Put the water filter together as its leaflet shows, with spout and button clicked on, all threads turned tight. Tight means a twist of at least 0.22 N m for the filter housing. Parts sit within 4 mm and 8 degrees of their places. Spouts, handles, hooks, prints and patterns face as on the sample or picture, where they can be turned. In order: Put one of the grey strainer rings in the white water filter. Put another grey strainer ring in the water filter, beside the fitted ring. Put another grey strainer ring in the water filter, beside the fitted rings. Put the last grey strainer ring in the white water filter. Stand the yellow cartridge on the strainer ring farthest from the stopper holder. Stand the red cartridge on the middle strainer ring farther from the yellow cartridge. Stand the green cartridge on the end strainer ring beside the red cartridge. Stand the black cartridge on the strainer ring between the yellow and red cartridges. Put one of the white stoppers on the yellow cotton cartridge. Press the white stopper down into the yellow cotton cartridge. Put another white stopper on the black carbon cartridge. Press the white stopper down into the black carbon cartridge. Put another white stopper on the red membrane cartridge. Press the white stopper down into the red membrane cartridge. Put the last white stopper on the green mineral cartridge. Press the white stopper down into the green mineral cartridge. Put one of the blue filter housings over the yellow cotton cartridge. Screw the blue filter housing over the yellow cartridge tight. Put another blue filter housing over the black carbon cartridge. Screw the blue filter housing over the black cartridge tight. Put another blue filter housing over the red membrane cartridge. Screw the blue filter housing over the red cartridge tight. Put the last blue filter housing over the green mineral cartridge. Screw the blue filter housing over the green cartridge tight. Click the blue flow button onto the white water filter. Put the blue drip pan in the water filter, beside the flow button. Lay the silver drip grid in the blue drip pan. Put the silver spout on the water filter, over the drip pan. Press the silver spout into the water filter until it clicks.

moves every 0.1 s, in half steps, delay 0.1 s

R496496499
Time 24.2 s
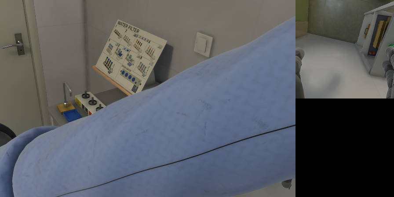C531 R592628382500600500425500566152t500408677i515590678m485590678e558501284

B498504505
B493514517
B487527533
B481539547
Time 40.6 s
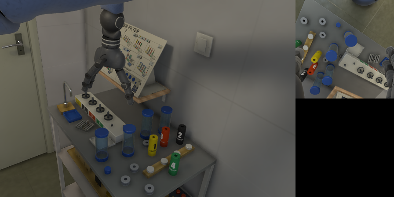C531 R476617449496600501408496538152t500408677i515590678m485590678e544493372

R502494498e498492498
R503494496501500496500e498494498
R503494496e498498498
R500494498e498498498
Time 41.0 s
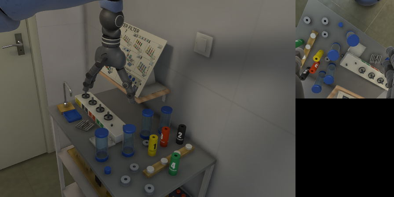C531 R478616449498600500407498537152t500408677i515590678m485590678e544491373

R498494498498500498500
hold
hold
hold
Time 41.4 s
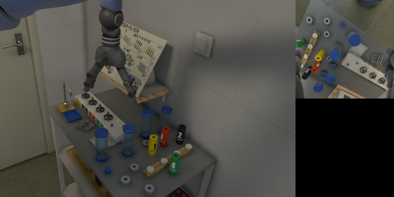C531 R478615449500600500407500537152t500408677i515590678m485590678e543489374

hold
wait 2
R494494497
hold
R494496499
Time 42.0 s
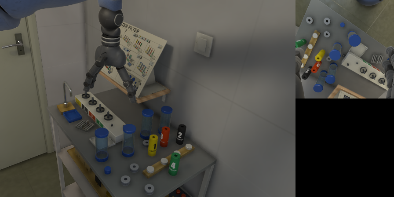C531 R478615449500600500407500537152t500408677i515590678m485590678e543489374

R496498499
hold
R498504498t500507500i500493500m500493500
R501518494t500512500i500488500m500488500
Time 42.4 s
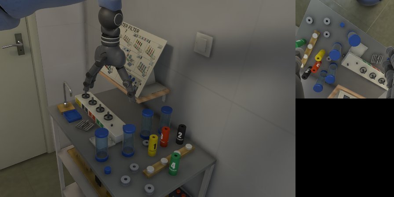C531 R478615449500600500407500537152t500408677i515590678m485590678e543489374

R503530490t500511500i500489500m500489500
R506536489t500509499i500490499m500490499
R506538487t500507500i500489500m500489500
R506538485t500506500i500489500m500489500e510524487
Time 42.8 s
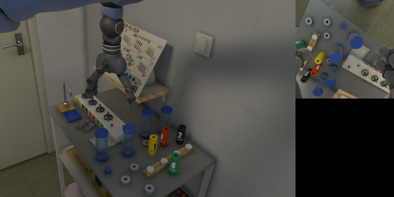C531 R479622447500600500407500537130t500422677i515575678m485575678e544493374

R508538485t500506500i500488500m500488500e510530485
R508536487t500507500i500489500m500489500e515548480
R508538485t500507500i500489500m500489500e518556474
R508536485t500508500i500488500m500488500
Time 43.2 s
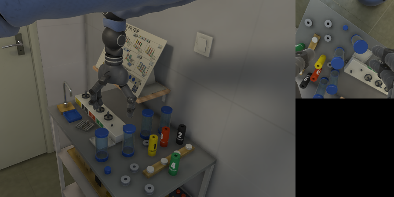C531 R482631444500600499407500537108t500431677i515561678m485561678e546499372

R508538485t500508500i500488500m500488500
R508536485t500509500i500488500m500488500
R506536485t500509500i500488500m500488500
R508536485t500510500i500488500m500488500e512542473
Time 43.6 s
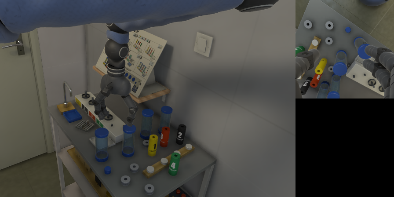C531 R484639441500600499407500537084t500440677i515547678m485547678e548507369

R510536485t500509500i500495500m500495500e513552470
R511538483502500500500t500511500i500495500m500495500e508542473
R509538483t500511500i500496500m500496500e505528479
R508536485t500512500
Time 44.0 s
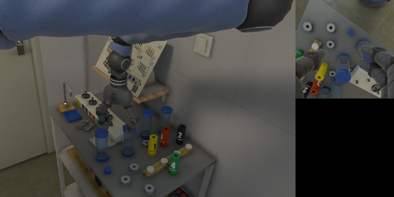C531 R487648438500600500407500537063t500453677i515538678m485538678e549515366

R508536485t500507499i500493499m500493499
R508536485t500502500i500499500m500499500
R509536483t500502500e506542475
R510536485e506544471
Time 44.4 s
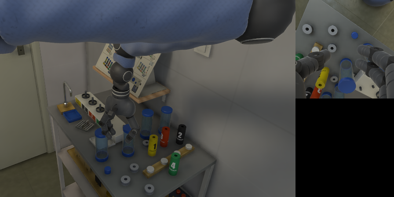C531 R489656435500600500407500537050t500461677i515534678m485534678e550519363

R511538483
R508536485i500501500m500501500
R508536485
R508536485
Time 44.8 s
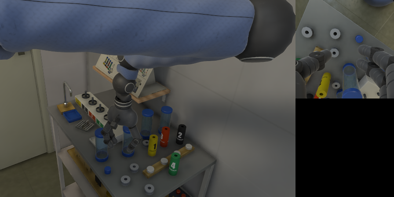C531 R492665432500600500407500537050t500463677i515535678m485535678e551526359

R508536485
R508536485
R510538485
R510538485
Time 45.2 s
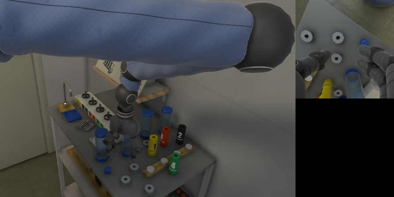C531 R494673429500600500407500537050t500463677i515535678m485535678e551530357

R508536485
R506536487
R508538487e501528482
R508538487e499534480
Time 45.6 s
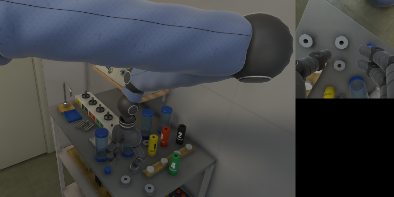C531 R497682427500600500407500537050t500463677i515535678m485535678e551534356

R506536489
R503532490
R501524494
hold
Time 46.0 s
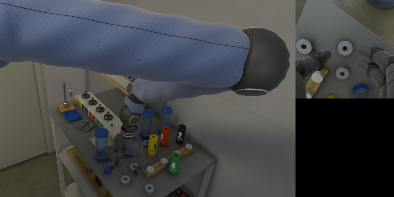C531 R498690424500600500407500537050t500463677i515535678m485535678e551540354

R498500498
hold
hold
R498510500
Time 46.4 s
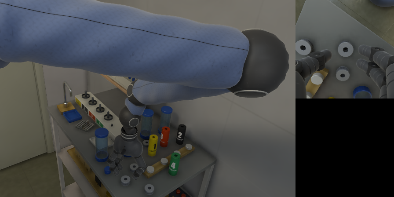C531 R499691424500600500407500537050t500463677i515535678m485535678e551541354

R498524500
R498534500
R498534500
R498530498
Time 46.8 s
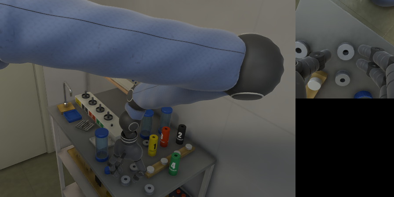C531 R499696425500600500407500537050t500463677i515535678m485535678e550543355

R498522498t500505500i500495500m500495500
R496510499
R498502500502498500500t500506500i500495500m500495500
Rt500506500i500495500m500495500
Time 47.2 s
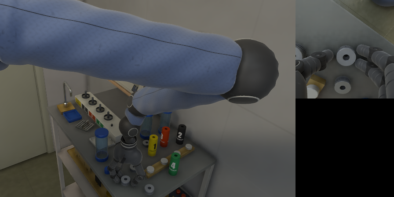C531 R499701424500600500407500537042t500467677i515532678m485532678e550546357

Rt500505500i500495500m500495500
R496498499500500502500t500505500i500495500m500495500
Rt500506500i500495500m500495500
R498498498502500502500i500495500m500495500
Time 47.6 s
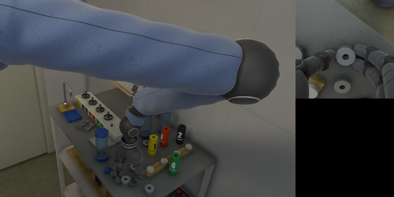C531 R499701424499600500407499536031t500472677i515526678m485526678e550546356

Rt500501500i500494500m500494500
Rt500505498i500496498m500496498
Rt500510496i500494497m500493497
Rt500514495i500491497m500491497
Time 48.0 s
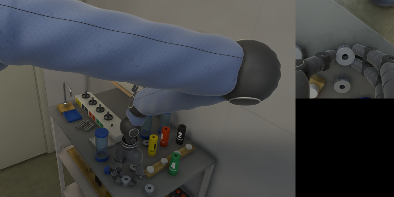C531 R499701424498600501407498536028t500473677i515523678m485524678e550546355

Rm500491497
R498494500
R496478499i500491497e503486496
R496458501
